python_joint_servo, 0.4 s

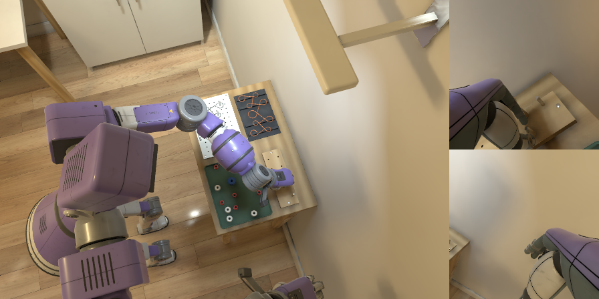R joints 21 117 20 111 102 -61 32, 473 -339 402, 0 0 -100, 100 0 0, 96, tips 15 -12 123, 21 106 124, 4 106 125, -13 107 122. L joints 94 10 -91 72 35 -66 76, 610 -33 42, 1 0 -100, -100 -1 -1, 8, tips 15 -30 124, 15 -63 126, 7 -44 74, -10 -40 66. Torso joints 433. Base. Camera 333 -258 1298, 9 32 -94, 96 -27 0
right.servo_j([0.370, 2.045, 0.357, 1.934, 1.780, -1.064, 0.560])
right.gripper.move(0.096)
right.move_thumb(0.015, -0.012, 0.123)
right.move_index(0.021, 0.106, 0.124)
right.move_middle(0.004, 0.106, 0.125)
right.move_ring(-0.013, 0.107, 0.122)
left.servo_j([1.648, 0.179, -1.595, 1.251, 0.603, -1.146, 1.321])
left.gripper.move(0.008)
left.move_thumb(0.015, -0.030, 0.124)
left.move_index(0.015, -0.063, 0.126)
left.move_middle(0.007, -0.044, 0.074)
left.move_ring(-0.010, -0.040, 0.066)
torso.move(0.433)
base.move(0.000, 0.000, 0.000)

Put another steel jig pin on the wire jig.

left.servo_j([1.641, 0.174, -1.597, 1.242, 0.598, -1.140, 1.322])
left.gripper.move(0.000)
left.move_thumb(0.015, -0.039, 0.124)
left.move_index(0.017, -0.054, 0.126)
left.move_ring(-0.010, -0.040, 0.065)
